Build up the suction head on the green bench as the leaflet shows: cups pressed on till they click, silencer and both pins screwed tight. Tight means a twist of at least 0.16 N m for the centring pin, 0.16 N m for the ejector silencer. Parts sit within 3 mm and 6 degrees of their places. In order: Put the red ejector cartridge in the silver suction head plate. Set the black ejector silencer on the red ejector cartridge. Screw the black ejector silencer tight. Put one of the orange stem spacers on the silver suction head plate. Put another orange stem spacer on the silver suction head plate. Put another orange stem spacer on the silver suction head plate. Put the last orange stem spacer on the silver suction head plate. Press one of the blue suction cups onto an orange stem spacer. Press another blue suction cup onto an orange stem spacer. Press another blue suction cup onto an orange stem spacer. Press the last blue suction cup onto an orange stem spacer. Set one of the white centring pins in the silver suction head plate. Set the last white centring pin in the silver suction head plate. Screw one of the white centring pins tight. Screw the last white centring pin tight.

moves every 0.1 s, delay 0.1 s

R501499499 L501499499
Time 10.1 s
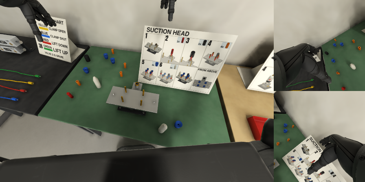C557 R524535350500600500494500600081t513490603i518589604m503590605r489590602l476588586e591507290 L424545339500600500507500400081t513510603i518411604m503410605r489410602l476412586e389502248

hold
Ri501500500r500491501l500498501
Rm501500500r500464495l502480506
Ri502500500m502500500r502446473l505455497
Rr502457456l506449473
Rl503468461
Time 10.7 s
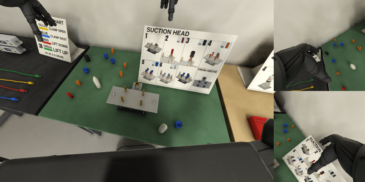C557 R524535350500600500494500600081t513490603i519589604m505590605r490542587l479554589e591507290 L424545339500600500507500400081t513510603i518411604m503410605r489410602l476412586e389502248

Rl502490471
Rl501499488
Rr500500496l501500495
Rr500500498l500500498
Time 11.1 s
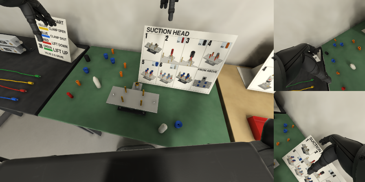C557 R524535350500600500494500600081t513489603i520589604m505590605r491533559l482532554e591507290 L424545339500600500507500400081t513510603i518411604m503410605r489410602l476412586e389502248

Rr500500498l500500498 Li501500500r500509501l500502501
Rr500500499l500500499 Lm501500500r500536496l502520506
Li502500500m502500500r502554473l505545497
Lr502544457l506551473
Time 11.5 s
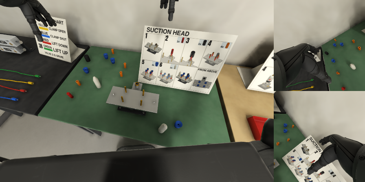C557 R524535350500600500494500600081t513489603i520589604m505590605r491533556l482532551e591507290 L424545339500600500507500400081t513510603i519411604m504410605r489434602l477425591e389502248

Rr500501499 Lr502520462l504533460
hold
Ll500500488
Lr500500498l500499497
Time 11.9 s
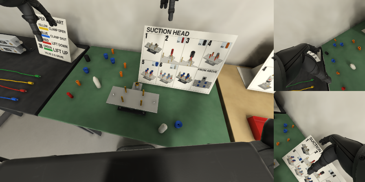C557 R524535350500600500494500600081t513489603i520589604m505590605r491534556l482532550e591507290 L424545339500600500507500400081t513511603i520411604m505410605r491467560l482468554e389502248

L499499498r500500498l500499498
L493499497l500500498
L484499494501499501500r500500498e496502491
R500500498 L472498490501498502500e494503484
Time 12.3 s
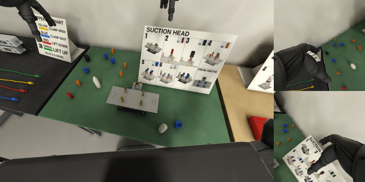C557 R524535350500600500494500600081t513489603i520589604m505590605r491534555l482532550e591507289 L423545338500600500507500400081t513511603i520411604m505410605r491467557l482467550e389503248

L461499485500497503500e492505477
L451501479500497503500r500499499e488510471
L444505474e486514466
L440510470499499501500e484520462
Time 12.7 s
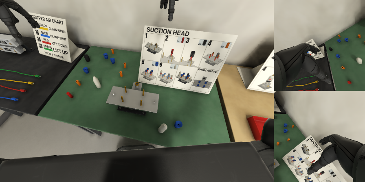C557 R524535350500600500494500600081t513489603i520589604m505590605r491534555l482532550e591507289 L409545333498600501510501400081t513511603i520411604m505410605r492466555l482468550e386505241

L441518467498501500500e483526462
L446527465498503498500e483533464
L454536467497507497500e482540468
L466543471497511496500e483545475
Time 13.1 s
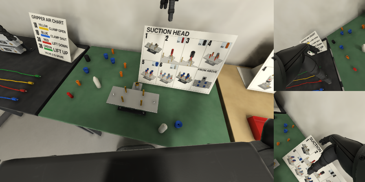C557 R524535350500600500494500600081t513489603i520589604m505590605r491534555l482532550e591507290 L387553321500600500507500400081t513511603i520411604m505410605r492466555l482468550e378517224

L480549477497515495500e484548483
L495553485498519495500e485550492
L508553493499523495500e487548502
L520550500500526497500e488548511
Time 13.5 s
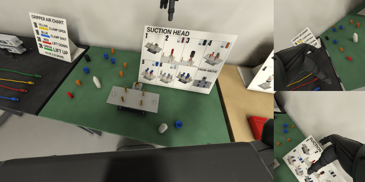C557 R524535350500600500494500600081t513489603i520589604m505590605r491534555l482532550e591507290 L382568316506600498490498401081t513511603i520411604m505410605r492466555l482468550e374530220

L529545505501528498500e491541518
L536538509502529500500e492535524
L538532511502529501500e494527527
L537524511503527502500e496520528
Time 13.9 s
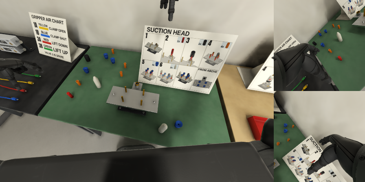C557 R524535350500600500494500600081t513489603i520589604m505590605r491534555l482532550e591507290 L392584318507600497458500409081t513511603i520411604m505410605r492466555l482468550e371544224

L534519510503525503500
L530514508503522503500
L524510506502518503500
L518507505502514503500
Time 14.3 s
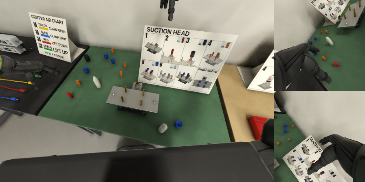C557 R524535350500600500494500600081t513489603i520589604m505590605r491534555l482532550e591507290 L403590321503600498434501425081t513511603i520411604m505410605r492466555l482468550e370550232

L512504503502509503500
L507502501501505502500
hold
L502499499500501500500
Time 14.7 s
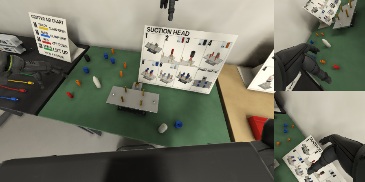C557 R524535350500600500494500600081t513489603i520589604m505590605r491534555l482532550e591507290 L406592322500600500426500432081t513511603i520411604m505410605r492466555l482468550e370551237

hold
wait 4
L502498498
hold
hold
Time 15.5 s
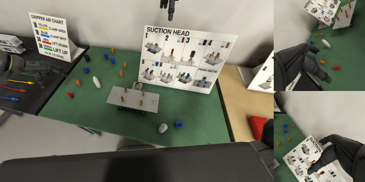C557 R524535350500600500494500600081t513489603i520589604m505590605r491534555l482532550e591507290 L407592322500600500426500433081t513511603i520411604m505410605r492466555l482468550e370551237

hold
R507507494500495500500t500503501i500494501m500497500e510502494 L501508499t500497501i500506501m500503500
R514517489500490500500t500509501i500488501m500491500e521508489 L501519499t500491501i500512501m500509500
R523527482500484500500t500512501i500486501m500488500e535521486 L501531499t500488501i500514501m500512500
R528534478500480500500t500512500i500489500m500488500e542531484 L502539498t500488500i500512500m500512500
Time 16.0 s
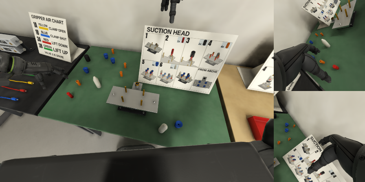C557 R526537349500600500489500599079t513493604i520582605m505586605r491534555l482532550e594508288 L407594322500600500426500433079t513507604i520418605m505414605r492466555l482468550e370551237

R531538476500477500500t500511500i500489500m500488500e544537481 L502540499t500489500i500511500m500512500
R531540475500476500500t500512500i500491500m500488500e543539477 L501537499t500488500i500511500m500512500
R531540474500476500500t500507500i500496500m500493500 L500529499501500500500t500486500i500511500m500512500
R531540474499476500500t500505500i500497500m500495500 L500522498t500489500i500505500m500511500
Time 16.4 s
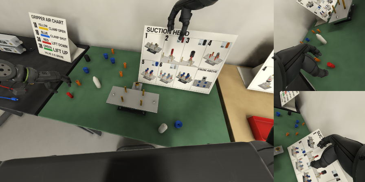C557 R535550341500600501464499593049t513508605i520568606m505570605r491534555l482532550e608519281 L407608322500600500426500433048t513492605i520433606m505430605r492466555l482468550e370553238

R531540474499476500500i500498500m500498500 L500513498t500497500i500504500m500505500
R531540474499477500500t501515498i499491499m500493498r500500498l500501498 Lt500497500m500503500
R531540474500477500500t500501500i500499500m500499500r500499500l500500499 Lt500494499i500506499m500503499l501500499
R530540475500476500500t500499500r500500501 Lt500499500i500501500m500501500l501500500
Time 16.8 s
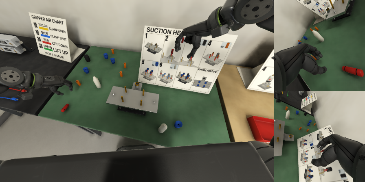C557 R546564333500600501440500580036t513515604i520563605m505565605r491534555l482533550e620534271 L407614322500600500426500433031t513483605i520440606m505439605r492466555l482468550e370554238

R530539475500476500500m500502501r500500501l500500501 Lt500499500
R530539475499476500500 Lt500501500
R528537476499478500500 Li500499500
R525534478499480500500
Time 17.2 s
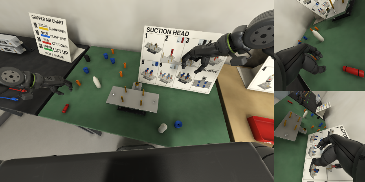C557 R556578325500600501420499560038t513514604i520564606m505565605r492534555l482533550e626545259 L406614322500600500426500433027t513481604i520441606m505440605r492466555l482468550e370554238

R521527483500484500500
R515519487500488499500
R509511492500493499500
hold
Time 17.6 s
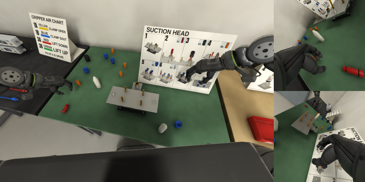C557 R564588318500600500409499541038t513514604i520564606m505565605r492534555l482533550e628551250 L406614322500600500426500433028t513481604i520441605m505440605r492466555l482468550e370554238

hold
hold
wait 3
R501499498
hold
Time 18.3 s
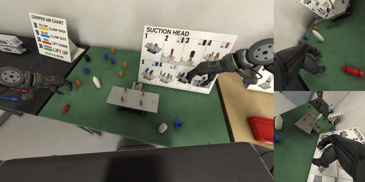C557 R564589318500600500408500540038t513514604i520564606m505565605r492534555l482533550e628551250 L406614322500600500426500433028t513481604i520441605m505440605r492466555l482468550e370554238

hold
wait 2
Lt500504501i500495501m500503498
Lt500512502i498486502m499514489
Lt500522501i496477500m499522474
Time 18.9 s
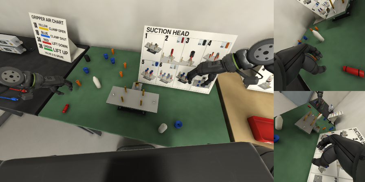C557 R564589317500600500408500540038t513514604i520564606m505565605r492534555l482533550e628551249 L406614322500600500426500433030t513483605i520438606m505442604r492466555l482468550e370554238

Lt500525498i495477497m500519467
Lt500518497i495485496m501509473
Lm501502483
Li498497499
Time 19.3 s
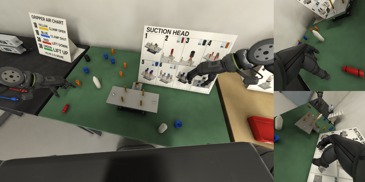C557 R564589317500600500408500540038t513514604i520564606m505565605r492534555l482533550e628551249 L406614322500600500426500433055t513507604i515414605m505464571r492466555l482468550e370554238

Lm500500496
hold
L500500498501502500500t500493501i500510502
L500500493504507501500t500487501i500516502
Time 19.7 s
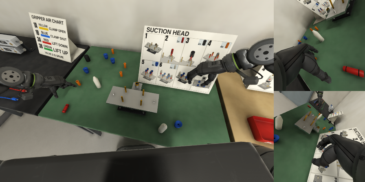C557 R564589317500600500408500540038t513514604i520564606m505565605r492534555l482533550e628551249 L406614322500600501425500433058t513509604i513413604m505464563r492466555l482468550e370554238

L500501487507513502500t500485501i500516501
L500501483509517503500t500488500i500512500
L500501482510519503500t500489500i500511500
L499501482510520504500t500487500i500512500
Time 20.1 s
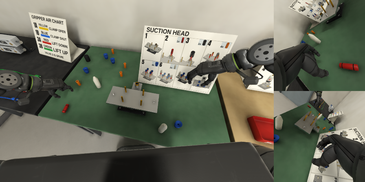C557 R564589317500600500408500540038t513514604i520564606m505565605r492534555l482533550e628551249 L406614319498600509417503445034t513494605i513430605m505464563r492466555l482468550e370553235

L500502482510520503500t500489500i500505500
L500502482510520503500i500505500
L500502482510519503500t500495499i500510498m500500499
L500502482510520503500t500501500i500501500m500499500
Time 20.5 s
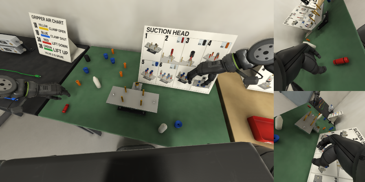C557 R564589317500600500408500540038t513514604i520564606m505565605r492534555l482533550e628551249 L406615313498598521406505466018t513482605i513439605m505464562r492466555l482468550e370550231

L499502481510520504500t500501500i500499500
L499503482510520503500t500501500
L499503482509519503500t500499500
L499504483509519503500
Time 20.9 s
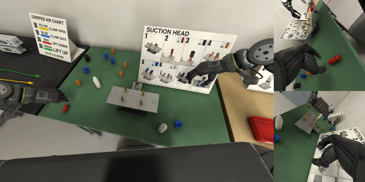C557 R564589317500600500408500540038t513514604i520564606m505565605r492534555l482533550e628551250 L406616307501594535400503493017t513482604i513440605m505463562r492466555l482468550e370547226

L499506484509518503500
L500509488507513502500
L500511493504508502500
L500509497
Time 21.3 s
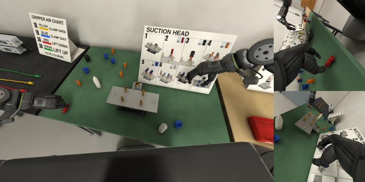C557 R564589318500600500408500540038t513514604i520564606m505565605r492534555l482533550e628551250 L406619303504591542400500510017t513481604i513440605m505463562r492466555l482468550e370547224

hold
L500501499500500500500
hold
hold
L501505498
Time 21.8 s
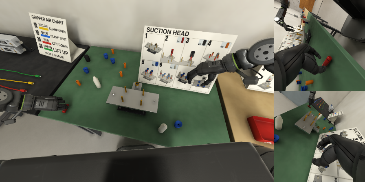C557 R564589317500600500408500540038t513514604i520564606m505565605r492534555l482533550e628551250 L406620303504591542401500511017t513481604i513440605m505463562r492466555l482468550e370547224

L501511497
L501516498
L501517499
L500514499
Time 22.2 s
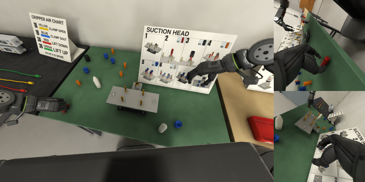C557 R564589318500600500408500540038t513514604i520564606m505565605r492534555l482533550e628551250 L406624303505591542401500511017t513481604i513440605m505463562r492466555l482468550e370548226

L500510498
hold
Lt501495500i500504500
L500506500
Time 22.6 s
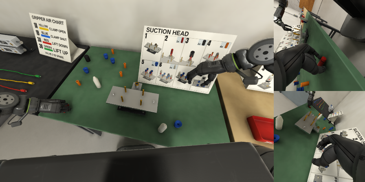C557 R564589318500600500408500540038t513514604i520564606m505565605r492534555l482533550e628551250 L406626303504590543401500510017t511481604i512440605m505463562r492466555l482468550e370549227

hold
Lt502495500i501504500
Lt502495500
Lt502495500i501504500
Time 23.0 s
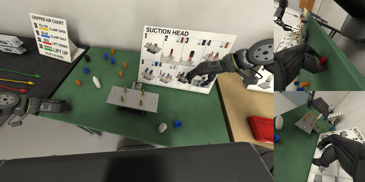C557 R564589318500600500408500540038t513514604i520564606m505565605r492534555l482533550e628551250 L406626303505590543401500510013t510478605i512442605m505463562r492466555l482468550e370549227

Lt502494500
Lt502493499
Lt502493499i500505500
Lt502493499i501500500
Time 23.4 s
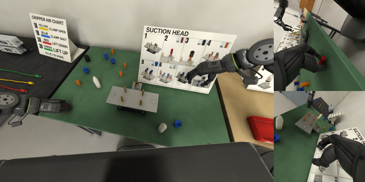C557 R564589318500600500408500540038t513514604i520564606m505565605r492534555l482533550e628551250 L406626303505590543401500511010t510475605i512442605m505463562r492466555l482468550e370549227

L498506500t502496500
Lt501497500
Lt501497500i500499500
Lt502497500
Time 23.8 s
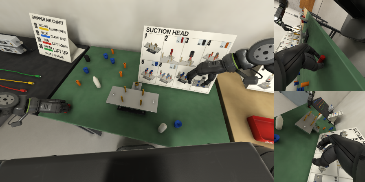C557 R564589318500600500408500540038t513514604i520564606m505565605r492534555l482533550e628551250 L406626303505590543401500510004t511469604i512441605m505463563r492466555l482468550e370549227

Lt502496500i501499500
hold
Lt502496500
L500506500499500500500t502498499i501502500
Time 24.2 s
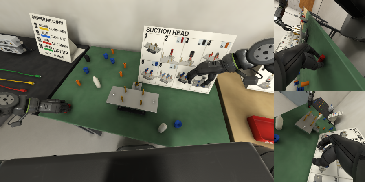C557 R564589318500600500408500540038t513514604i520564606m505565605r492534555l482533550e628551250 L406626303504590543401500510003t511467604i512440605m505463563r492466555l482468550e370549227

Lt503494498i502506500m500501498r500500499l500499499
Lt503492497i502508499m500500497r500500497l500500498
hold
Li502507499m500500497l501500498
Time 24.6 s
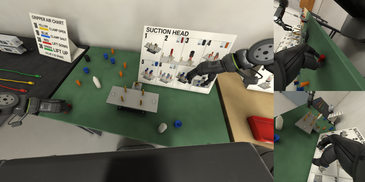C557 R564589318500600500408500540038t513514604i520564606m505565605r492534555l482533550e628551250 L406626303505590542401501510001t511466604i512441605m505463561r492466554l482467549e370549227

Lm500500497r500500498l501500498
hold
Lm500500497r500500498l500500498
hold
L499504500m500500498r500500498l500500498
L499495500m500500498r500500498
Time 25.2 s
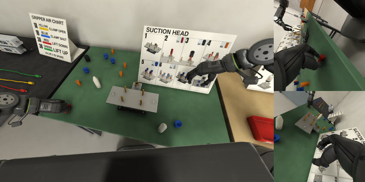C557 R564589318500600500408500540038t513514604i520564606m505565605r492534555l482533550e628551250 L406626303505590542401501510001t511465604i512441605m505463555r492466550l482467545e370549227

L500486500498499500500
L504482502493496498500
L509483503487493495500t500496498i500505499m500499499r500499499l500499499
L513488506484491493500t500498499i500503499m500500501r500498500l500499500
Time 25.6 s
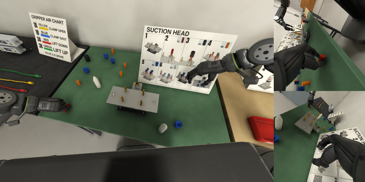C557 R565589318500600500408500540038t513514604i520564606m505565605r492534555l482533550e628551249 L407623303505592540400502509001t512465604i513441605m505463554r492466549l482467544e370548226

R500500499 L515492507482490492500m500500502l500499501
L515494508482490492500i500502500r500500502
L515495508482490492500m500500502
L516496507482490492500
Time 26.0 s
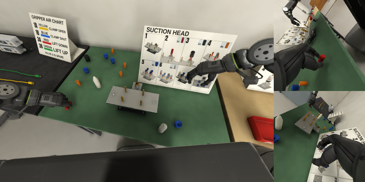C557 R564589318500600500408500540038t513514604i520564606m505565605r492534555l482533550e628551250 L411619305510597521401511496002t512466604i513441605m505463555r492465549l482466545e370551231

L516497507481490491500
L516497508481489491500
L516498508482490492500
L516498508482490492500
